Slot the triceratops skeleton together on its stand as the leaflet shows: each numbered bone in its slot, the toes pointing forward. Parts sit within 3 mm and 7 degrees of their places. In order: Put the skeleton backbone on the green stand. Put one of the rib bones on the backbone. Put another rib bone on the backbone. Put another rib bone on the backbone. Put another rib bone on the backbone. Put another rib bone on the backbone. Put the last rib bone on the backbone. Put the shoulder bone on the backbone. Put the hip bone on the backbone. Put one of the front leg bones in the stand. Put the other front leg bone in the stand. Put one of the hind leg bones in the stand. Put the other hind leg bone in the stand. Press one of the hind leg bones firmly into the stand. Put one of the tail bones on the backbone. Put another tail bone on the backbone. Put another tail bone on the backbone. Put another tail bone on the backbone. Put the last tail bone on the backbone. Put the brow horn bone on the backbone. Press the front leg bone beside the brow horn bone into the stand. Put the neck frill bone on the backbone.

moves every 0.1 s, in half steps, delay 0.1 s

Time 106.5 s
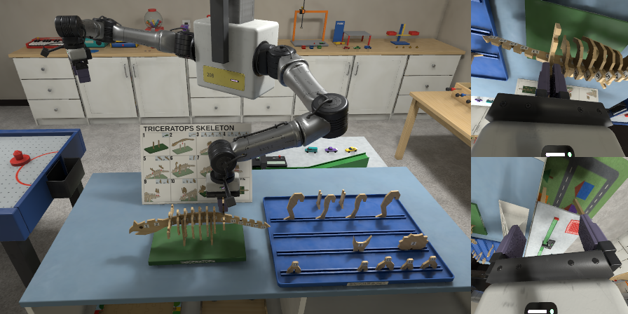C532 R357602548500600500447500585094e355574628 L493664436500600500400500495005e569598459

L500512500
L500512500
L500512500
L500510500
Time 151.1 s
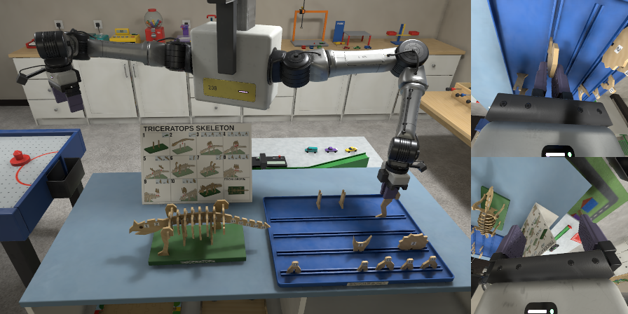C532 R373602483500600500427500568094e352575560 L633677467500600500505500400008e648576526

hold
hold
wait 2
L500484500
L497466499e500494523
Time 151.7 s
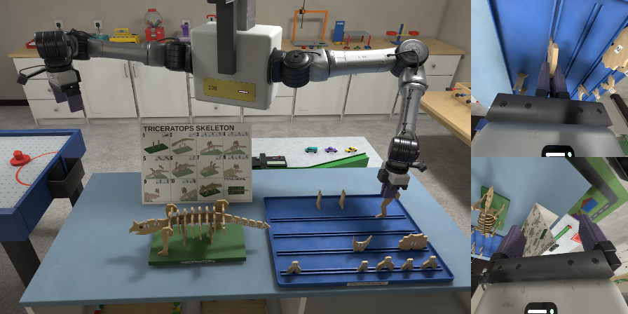C532 R373602483500600500427500568094e352575560 L633676467500600500505500400006e648576526

L486446497e499490529
L468436490e498492520
L441444480e499498498
L418458474e501508478
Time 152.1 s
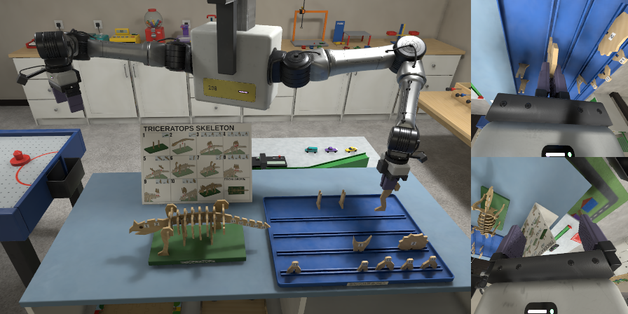C532 R373602483500600500427500568094e352575560 L629665466500600500505500400006e648574531

L404468470
L402470471
L404470470
L404472470
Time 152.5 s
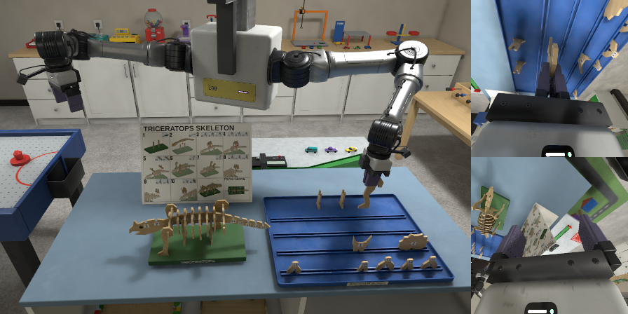C532 R373602483500600500427500568094e352575560 L610658460500600500505500400006e648577524

L404472470
L404470470
L404470470
L404470470500498500500
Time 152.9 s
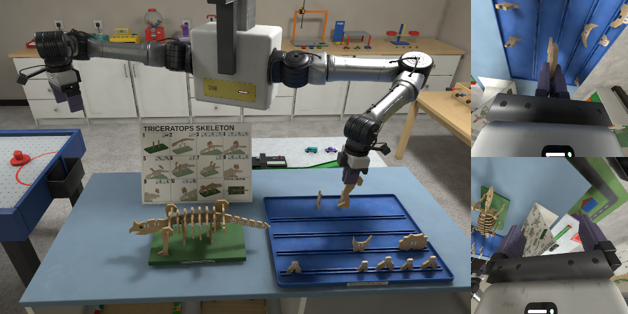C532 R373602483500600500427500568094e352575560 L590652454500600500505500400006e647582510

L404472470
L404470470
L405470469
L405470469e448520405
